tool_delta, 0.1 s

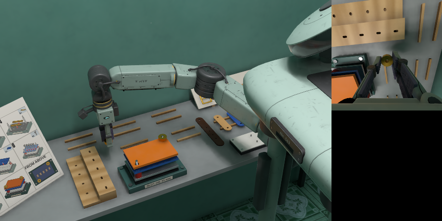R -244 903 1154, -1 100 1, -30 -1 95, 27. Base. Camera 1774, -3 57 82, 100 5 0

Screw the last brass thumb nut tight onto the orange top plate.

R489469470501499465490 B500500500
